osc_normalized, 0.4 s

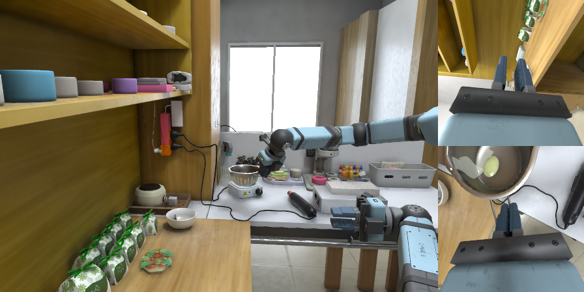R 630 -473 194, 35 -41 -84, -76 -65 0, 2. L 435 -60 208, 100 0 -3, -3 0 -100, 18. Camera 596 695 535, 17 -96 -20, -98 -18 0

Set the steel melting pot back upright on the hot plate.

[0.129, -0.587, -0.050, -0.001, -0.003, -0.311, 1.00, 0.000, 0.000, 0.000, 0.000, 0.000, 0.000, 0.63]
